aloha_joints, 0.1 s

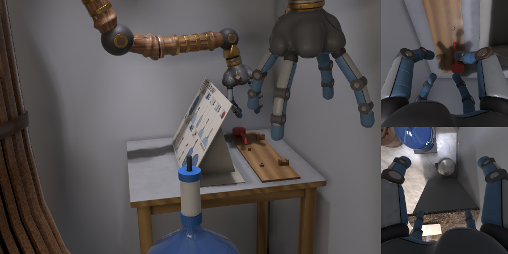R joints -29 63 60 51 -45 -92 5, 880 -113 385, 4 8 -100, 95 -31 1, 195, tips 0 -110 179, 109 0 179, 0 109 179, -109 0 179. L joints 44 18 -1 74 9 -79 18, 594 659 145, 26 4 -96, -46 -87 -16, 74, tips 0 47 179, 47 0 179, 0 -47 179, -46 0 179. Torso joints 643. Base. Camera 946 -871 605, -34 88 -32, 94 35 -3
[0.766, 0.317, -0.024, 1.285, 0.161, -1.372, 0.313, 0.38, 0.000, 0.047, 0.179, 0.047, 0.000, 0.179, 0.000, -0.047, 0.179, -0.046, 0.000, 0.179, -0.508, 1.094, 1.050, 0.888, -0.792, -1.601, 0.086, 1.00, 0.000, -0.110, 0.179, 0.109, 0.000, 0.179, 0.000, 0.109, 0.179, -0.109, 0.000, 0.179, 0.643, 0.000, 0.000, 0.000]

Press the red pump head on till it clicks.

[0.773, 0.421, -0.006, 1.066, 0.072, -1.386, 0.437, 0.38, 0.000, 0.047, 0.179, 0.047, -0.001, 0.179, -0.001, -0.047, 0.179, -0.047, 0.001, 0.179, -0.507, 1.095, 1.050, 0.887, -0.792, -1.602, 0.086, 1.00, 0.000, -0.110, 0.179, 0.109, 0.000, 0.179, 0.000, 0.109, 0.179, -0.109, 0.000, 0.179, 0.643, 0.000, 0.000, 0.000]
